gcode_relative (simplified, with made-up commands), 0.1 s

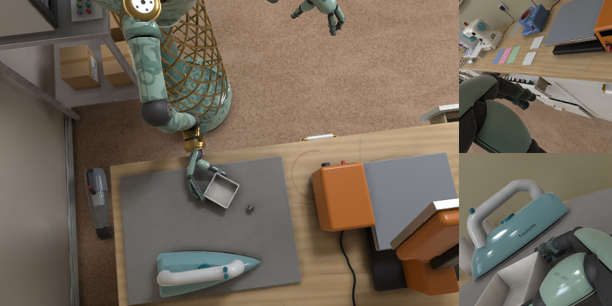R 360 -466 900, 95 -29 -14, -30 -96 1, 77, tips 13 -5 105, 18 87 105, 4 82 106. L 446 -48 1164, 0 0 -100, -100 0 0, 81, tips 13 10 103, 18 -89 104, 3 -89 105. Camera 447 -537 1889, -8 18 -98, 92 40 0

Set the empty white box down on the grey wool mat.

T1 G91 G1 X0.0 Y0.0 Z0.0 A0.0 B0.0 C0.0 S63.5
T1 M100 (thumb) 0.0 -3.5 -1.0
T1 M100 (index) 0.3 2.1 -0.7
T1 M100 (middle) -0.5 3.9 0.1
